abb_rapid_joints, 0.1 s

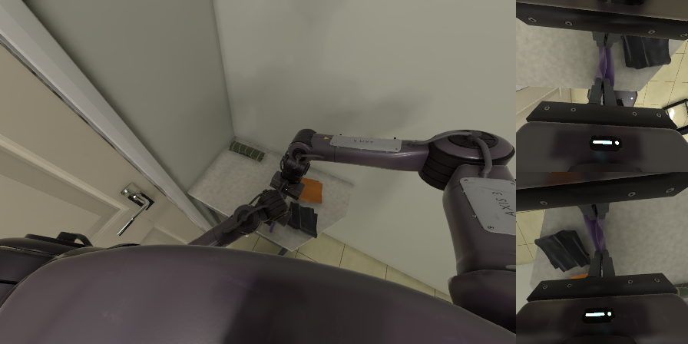R joints 81 21 -109 92 -66 0 2, 413 -38 923, -13 10 -99, 37 93 5, 3. L joints -1 13 -50 114 -2 -94 31, 343 -12 923, 21 -4 -98, -38 -93 -4, 3. Torso joints 859. Base. Head 9 57. Camera 124 9 1557, 53 8 -84, 15 -99 0
T_ROB_R: MoveAbsJ [81.4,21.0,-108.6,91.7,-65.5,0.1,1.9], vmax, fine, tool0;
T_ROB_R: g_MoveTo 2.6;
T_ROB_L: MoveAbsJ [-0.8,13.2,-49.6,114.1,-2.5,-93.9,31.1], vmax, fine, tool0;
T_ROB_L: g_MoveTo 3.4;
Set_torso [859.4];
Set_base [0.0,0.0,0.0];
Set_head [8.7,57.2];

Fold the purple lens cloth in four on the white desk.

T_ROB_R: MoveAbsJ [80.3,18.0,-109.4,88.0,-66.1,0.5,1.6], vmax, fine, tool0;
T_ROB_R: g_MoveTo 2.7;
T_ROB_L: MoveAbsJ [-3.7,12.5,-46.5,113.1,-2.8,-90.8,28.5], vmax, fine, tool0;
T_ROB_L: g_MoveTo 4.7;
